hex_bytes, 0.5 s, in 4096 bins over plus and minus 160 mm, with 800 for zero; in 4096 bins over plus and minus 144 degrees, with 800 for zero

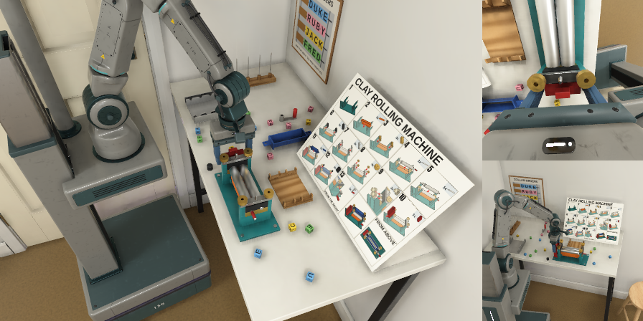R -23 717 716, 0 100 0, -95 0 -32, 77. Camera 796, 0 72 70, 100 0 0

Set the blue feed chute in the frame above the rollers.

80180075F800800800577
